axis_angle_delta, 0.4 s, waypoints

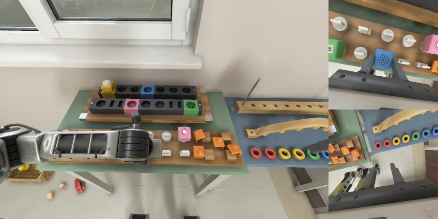R 268 -392 207, 17 0 -98, 0 -100 0, 40. L 311 69 65, 34 0 -94, 0 -100 0, 47. Base. Head 2 52. Camera 116 2 539, 62 2 -78, 3 -100 0

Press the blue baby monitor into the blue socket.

right rotation: 0.58 0.81 -0.01 0.5
left position: 1.9 0.1 5.4; rotation: 0.37 -0.69 -0.62 0.2; gripper: 3.7
base: 0.0 0.0 0.0
